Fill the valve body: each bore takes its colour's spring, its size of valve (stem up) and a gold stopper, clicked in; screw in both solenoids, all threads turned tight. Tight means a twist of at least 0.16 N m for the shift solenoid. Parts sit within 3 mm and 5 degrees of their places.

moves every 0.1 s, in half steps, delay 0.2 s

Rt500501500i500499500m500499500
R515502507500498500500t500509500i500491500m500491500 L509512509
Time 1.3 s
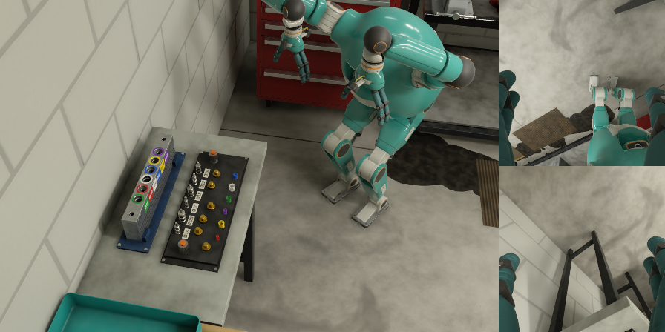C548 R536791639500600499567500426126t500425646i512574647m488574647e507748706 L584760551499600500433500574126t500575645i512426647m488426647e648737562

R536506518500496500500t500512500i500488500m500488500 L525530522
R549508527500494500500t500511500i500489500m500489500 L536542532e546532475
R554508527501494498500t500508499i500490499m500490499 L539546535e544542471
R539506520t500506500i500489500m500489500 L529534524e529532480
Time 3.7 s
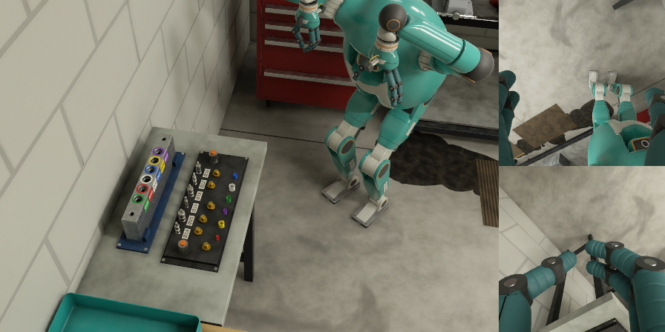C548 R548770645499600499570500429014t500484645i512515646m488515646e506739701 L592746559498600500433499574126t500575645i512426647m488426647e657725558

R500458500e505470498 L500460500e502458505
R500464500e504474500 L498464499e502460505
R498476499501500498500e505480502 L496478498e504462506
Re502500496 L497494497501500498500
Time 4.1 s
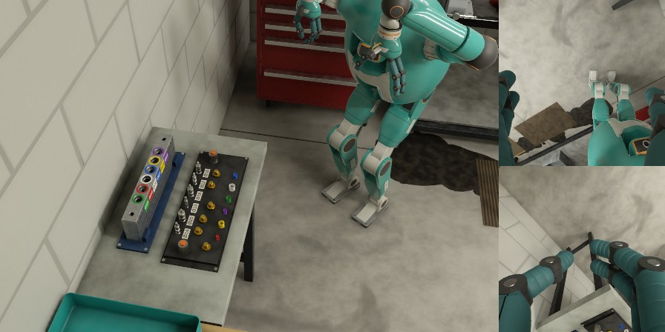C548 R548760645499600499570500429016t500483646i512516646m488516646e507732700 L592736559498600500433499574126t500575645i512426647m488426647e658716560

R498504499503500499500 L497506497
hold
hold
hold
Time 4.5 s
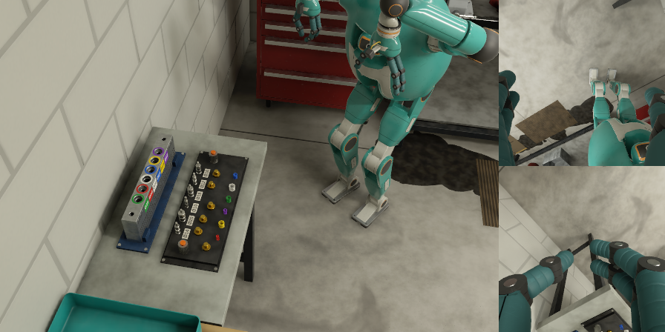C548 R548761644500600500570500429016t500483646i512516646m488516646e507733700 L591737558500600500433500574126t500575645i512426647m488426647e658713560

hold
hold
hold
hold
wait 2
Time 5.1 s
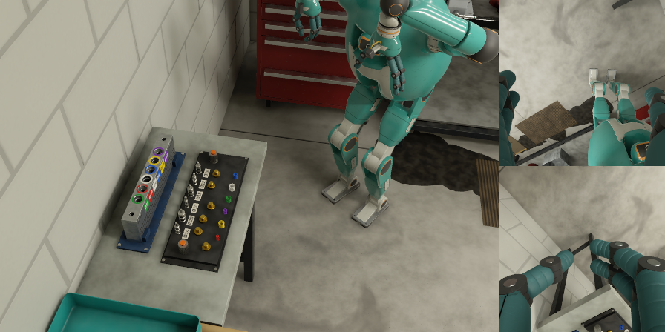C548 R548760645500600500570500429016t500483646i512516646m488516646e507732700 L592737558499600500433500574126t500575645i512426647m488426647e658713560

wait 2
B501501499
B502503498
R499500497 B503505497
B504507496
B505508495
B506509495
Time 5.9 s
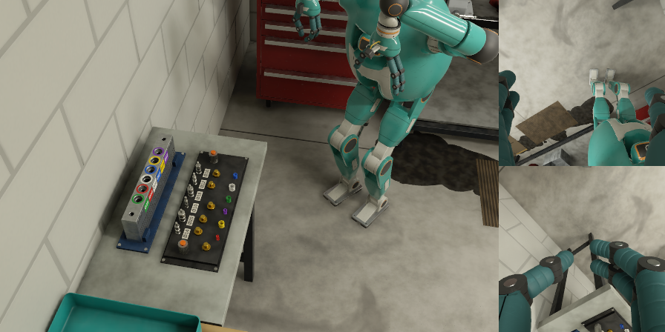C548 R548760643500600500570500428016t500483646i512516646m488516646e508732699 L591737557499600500433500574126t500575645i512426647m488426647e657713558

B506511494
B507512492
B508514491
B510515491
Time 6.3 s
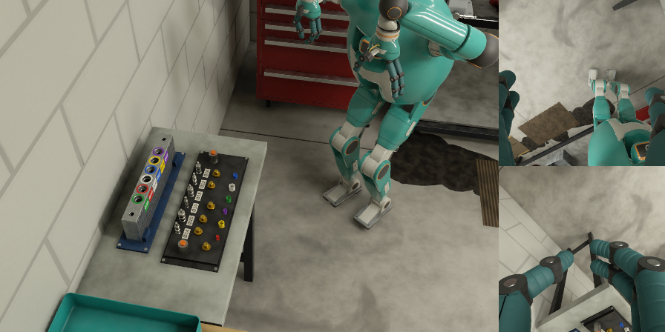C548 R548760640500600500569500427016t500483646i512516646m488516646e509732696 L590737553499600500434500575126t500575645i512426647m488426647e656713552

B511517490
B511518489
B512520488
B513521487
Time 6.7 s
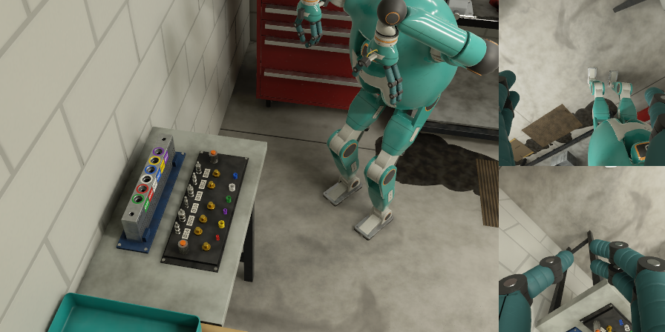C548 R548760634500600500566500425016t500483646i512516646m488516646e511732691 L587737545499600500437500578126t500575645i512426647m488426647e653713543

B514522486
B515523486
B516525485
B516526484
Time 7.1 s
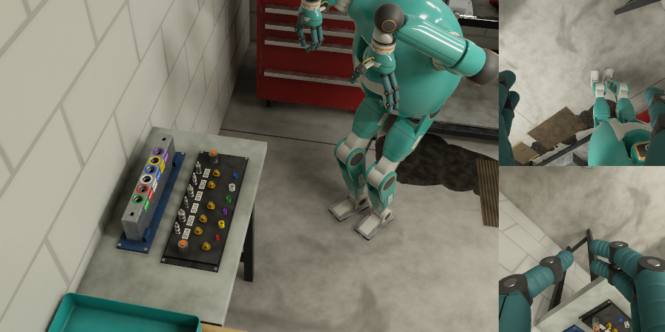C548 R548760626500600500563500422016t500483646i512516646m488516646e513732685 L583737536499600500440500580126t500575645i512426647m488426647e649713531

B517528483
B518529483
B518529482
B519530482
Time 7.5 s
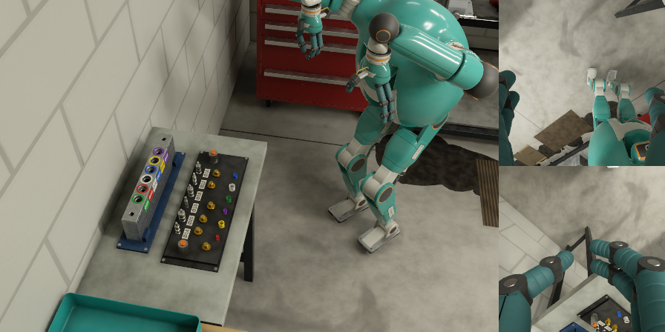C548 R547760618500600500560500420016t500483646i512516646m488516646e516732678 L579737527499600500444500583126t500575645i512426647m488426647e644713517

B520531481
B521533480
B521534479
B522535479
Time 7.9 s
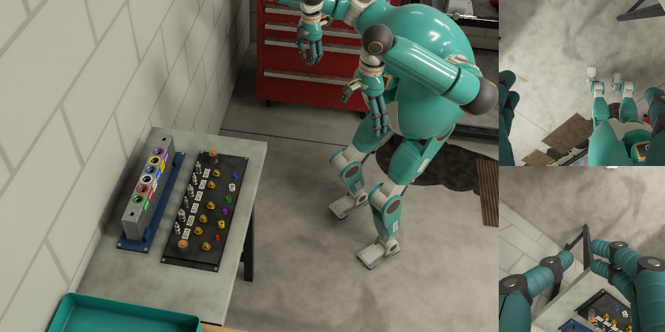C548 R546760608500600500555500416016t500483646i512516646m488516646e518732669 L572737515499600500449500586126t500575645i512426647m488426647e636713501

B522535479
B522536478
B523537477
B524537477
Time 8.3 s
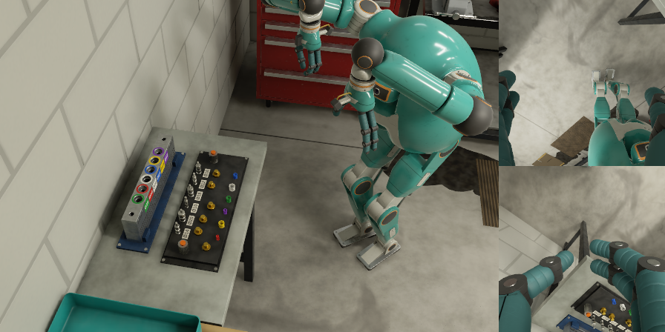C548 R544760594500600500549500413016t500483646i512516646m488516646e520732658 L563737500499600500455500589126t500575645i512426647m488426647e628713483

B524537477
B525539476
B525539476
B525539476
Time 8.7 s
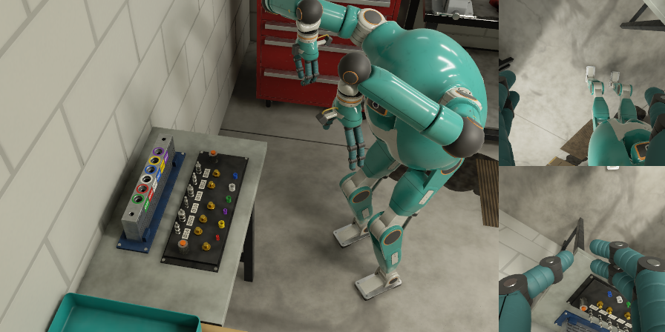C548 R541760582500600500542500409016t500483646i512516646m488516646e521732647 L553737486499600500461500592126t500575645i512426647m488426647e616713465

B525539476
B525540476
B526541475
B526541475
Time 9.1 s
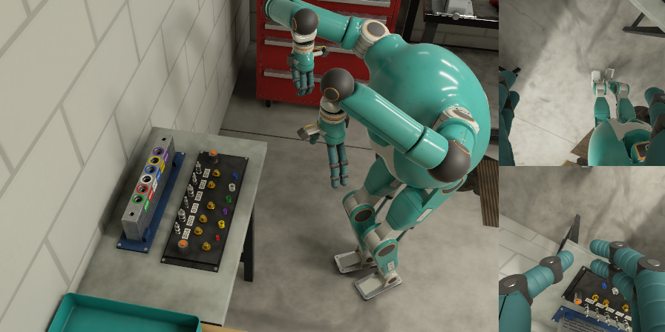C548 R537760569500600500536500407016t500483646i512516646m488516646e522732636 L542737473499600500468500595126t500575645i512426647m488426647e603713447

B526540475
B526540475
B526541475
B526541475
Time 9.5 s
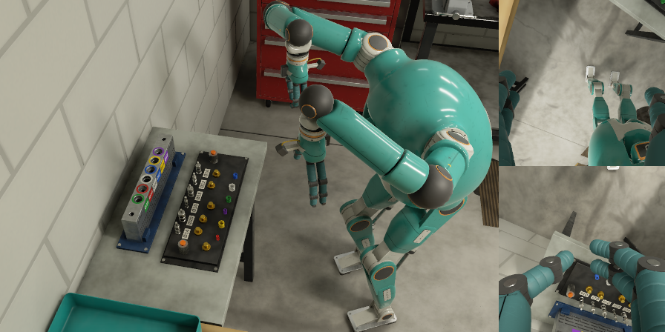C548 R532760557500600500529500404016t500483646i512516646m488516646e522732624 L531737461499600500475500597126t500575645i512426647m488426647e588713429

B525541476
B525540476
B526540475
B526540475
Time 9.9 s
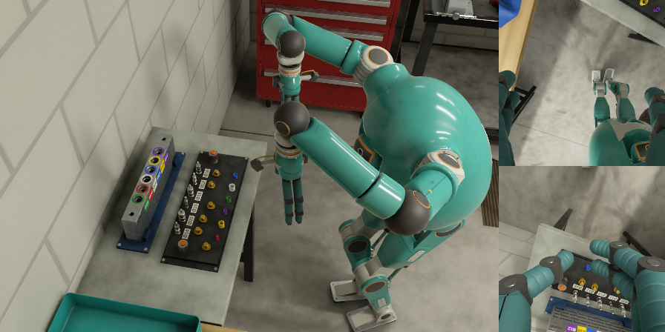C548 R526760545500600500522500402016t500483646i512516646m488516646e521732612 L518737448499600500482500598126t500575645i512426647m488426647e573713413

B525540475
B525539476
B525539477
B524538477
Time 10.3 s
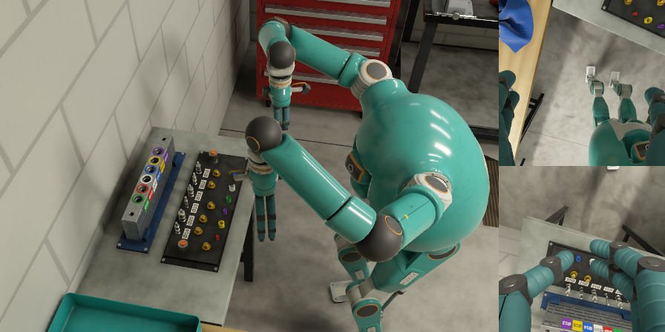C548 R518760531500600500514500401016t500483646i512516646m488516646e519732600 L502737436499600500490500600126t500575645i512426647m488426647e556713398

B523537477
B523537477
B523537478
B523535478
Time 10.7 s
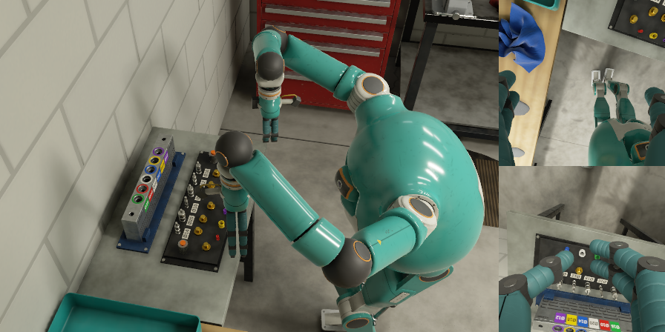C548 R511760522500600500508500400016t500483646i512516646m488516646e516732589 L489737428499600500496500600126t500575645i512426647m488426647e539713385

R500500500 B523535479
B521534479
B520533480
B520532481
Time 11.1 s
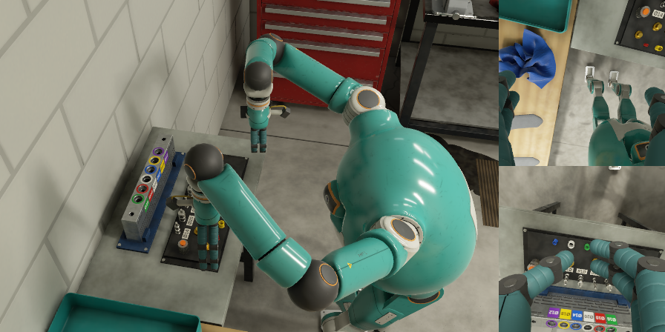C548 R504760513500600500501500400016t500483646i512516646m488516646e513732579 L475737420499600500503500600126t500575645i512426647m488426647e522713374

B520531481
B519530481
B518529482
B518528483
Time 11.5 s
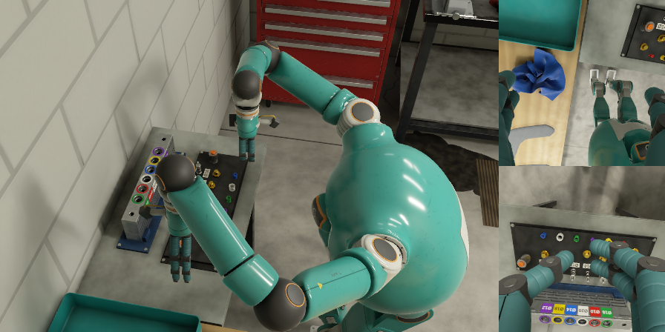C548 R496760504500600500494500400016t500483646i512516646m488516646e510732571 L461737413499600500510500600126t500575645i512426647m488426647e507713365

B517526484
B516525485
B515524485
B514523486
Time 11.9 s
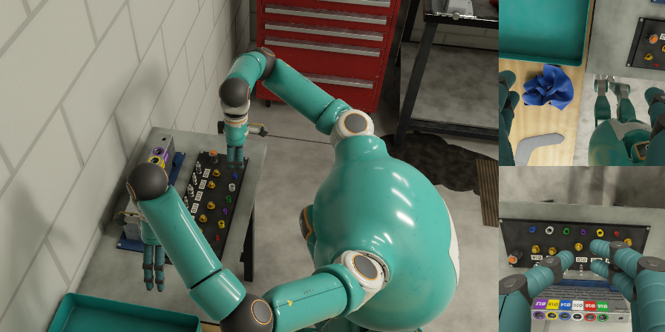C548 R490760498500600500490500400016t500483646i512516646m488516646e506732564 L452737409499600500514500599126t500575645i512426647m488426647e494713359

B513522487
B513521488
B512519488
B511517489
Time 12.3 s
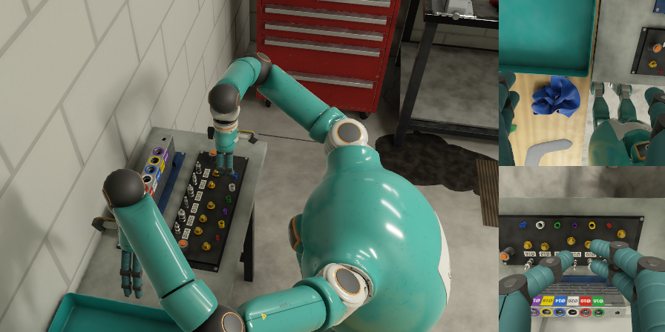C548 R484760493500600500486500401016t500483646i512516646m488516646e503732558 L442737406499600500518500598126t500575645i512426647m488426647e482713353

B510516490
B509515491
B508513492
B507512493
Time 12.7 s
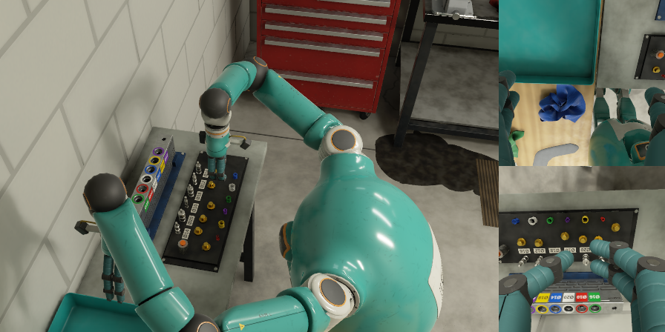C548 R479760489500600500482500402016t500483646i512516646m488516646e501732554 L434737403499600500522500598126t500575645i512426647m488426647e474713350

B506510494
B505508495
B504507496
B503506497
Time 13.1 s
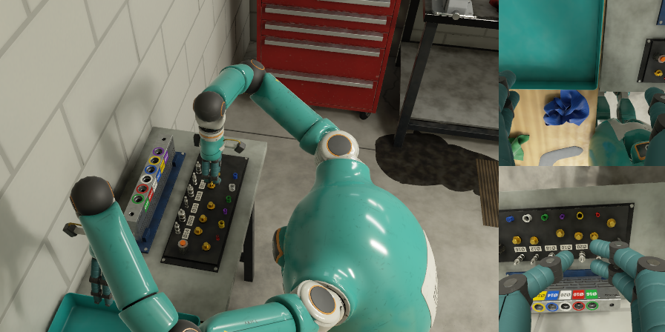C548 R477760487500600500481500402016t500483646i512516646m488516646e500732551 L430737402500600501523500597126t500575645i512426647m488426647e468713348

B502504498
B502502499
hold
hold
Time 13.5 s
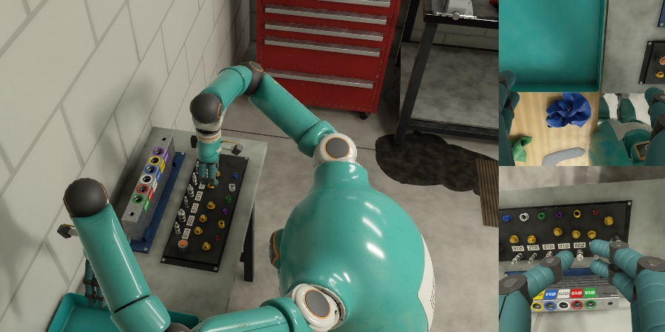C548 R475760485500600500480500402016t500483646i512516646m488516646e499732550 L428737401500600501524500597126t500575645i512426647m488426647e466713347

hold
hold
R503516493500498500500e502498501
R504538486500496500500e508492506
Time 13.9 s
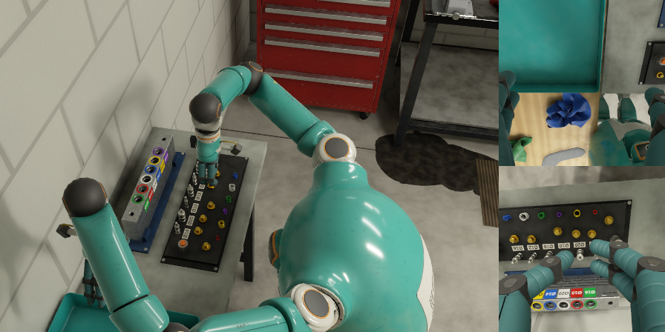C548 R475760486500600500480500402016t500483646i512516646m488516646e499732550 L428737401499600501524500597126t500575645i512426647m488426647e466713347

R505562480498494499500e508494506
R508578477497494501500e503510508
R508588477e489530500
R507594479498496499500e483546499
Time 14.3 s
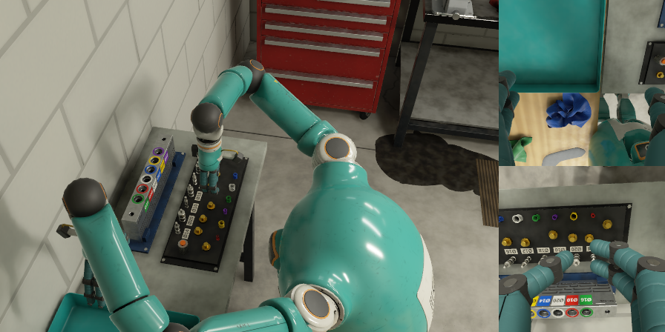C548 R476770482500600500483500401016t500483646i512516646m488516646e500732551 L428737401499600501524500597126t500575645i512426647m488426647e466713347

R506596483498494499500e485550500
R504596486497494501500e487550499
R505594489499496502500
R503588493499496502500
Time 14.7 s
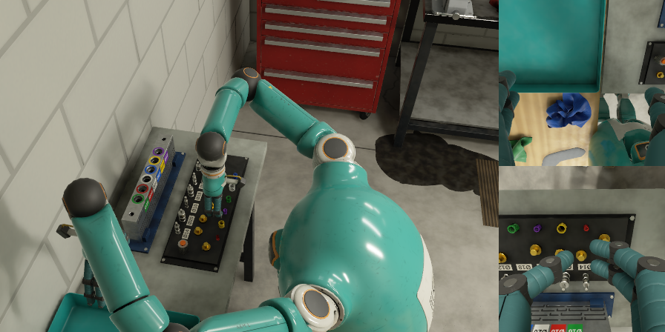C548 R477793478500600499487499401016t500483646i512516646m488516646e496742551 L428737401499600501524500597126t500575645i512426647m488426647e466713347

R502570496497494501500
R500550500498494499500
R500526500
hold
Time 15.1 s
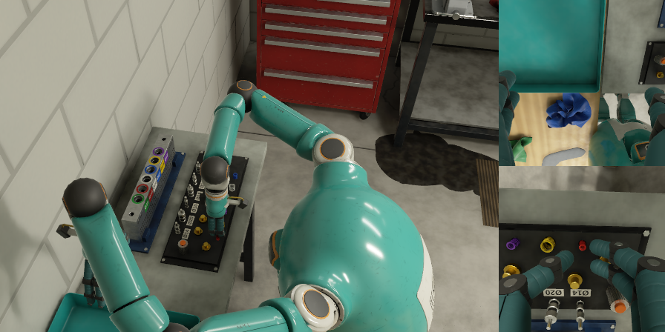C548 R478808477500600498490498400016t500483646i512516646m488516646e495752551 L428737401499600501524500597126t500575645i512426647m488426647e466713347

hold
hold
R500510500
R500522500
R500528500
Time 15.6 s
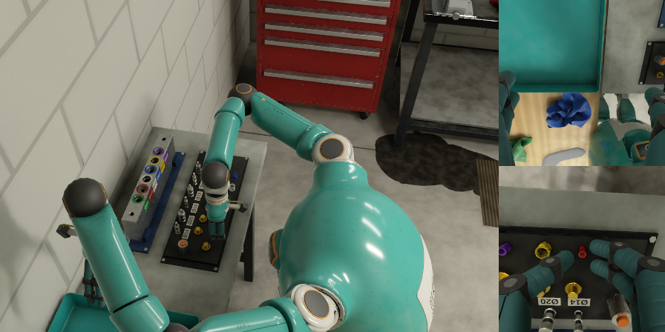C548 R478811477500600498491498400016t500483646i512516646m488516646e495753551 L428737401499600501524500597126t500575645i512426647m488426647e466713347

R500526500
R500516500
hold
hold
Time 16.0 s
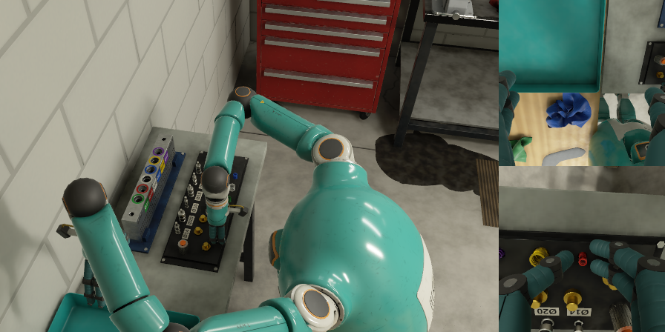C548 R478816477500600498491498400016t500483646i512516646m488516646e495756551 L428737401500600501524500597126t500575645i512426647m488426647e466713347

Rt500505499m500497500
Rt500508498m500493498
Rt500508498
Rt500507497m500493497
Rt500507498m500494497
